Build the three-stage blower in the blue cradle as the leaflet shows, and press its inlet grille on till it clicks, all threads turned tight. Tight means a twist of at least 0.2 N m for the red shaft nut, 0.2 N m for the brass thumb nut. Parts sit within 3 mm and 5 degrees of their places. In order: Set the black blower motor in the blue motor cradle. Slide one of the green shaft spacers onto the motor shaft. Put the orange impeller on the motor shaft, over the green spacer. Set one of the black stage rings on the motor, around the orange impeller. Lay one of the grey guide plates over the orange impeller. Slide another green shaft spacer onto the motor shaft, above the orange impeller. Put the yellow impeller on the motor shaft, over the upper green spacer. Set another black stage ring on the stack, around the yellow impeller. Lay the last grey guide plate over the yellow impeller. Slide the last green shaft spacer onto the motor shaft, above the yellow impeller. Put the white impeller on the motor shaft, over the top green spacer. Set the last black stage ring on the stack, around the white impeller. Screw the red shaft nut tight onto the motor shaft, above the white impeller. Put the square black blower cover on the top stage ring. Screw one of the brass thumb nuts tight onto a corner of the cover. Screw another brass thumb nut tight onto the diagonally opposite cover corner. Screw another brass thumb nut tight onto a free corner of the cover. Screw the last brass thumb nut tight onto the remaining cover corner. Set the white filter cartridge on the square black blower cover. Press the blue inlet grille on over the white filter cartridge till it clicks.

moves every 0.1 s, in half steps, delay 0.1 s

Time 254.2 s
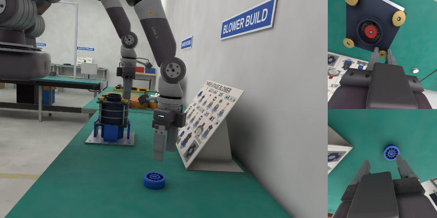C511 R508565412500600500460500408077e468450414 L465543507500600500475500597023e423430505

L498500501500450500510
L498500501500400500508
L497500502500380500500
L496498501502380499500
L496498501502380499500
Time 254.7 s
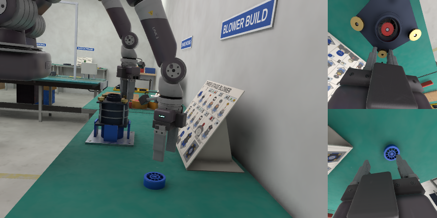C511 R508565412500600500460500408077e468450414 L465543507500600500419500558031e423430506

L496498501500380500500
L498498501500384500500
L498498501500382500500
L497500500499380498500
L496500501499382498500
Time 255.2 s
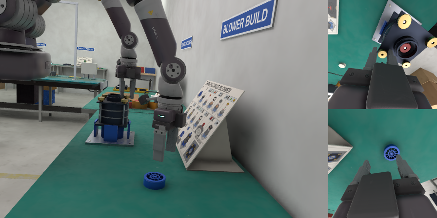C511 R508565412500600500460500408077e468450414 L465543507500600501412500452031e422430505

L496498501500382500500
L498498501498382501500
L498498501498380501500
L498498501500380500500
L498498501500380497500
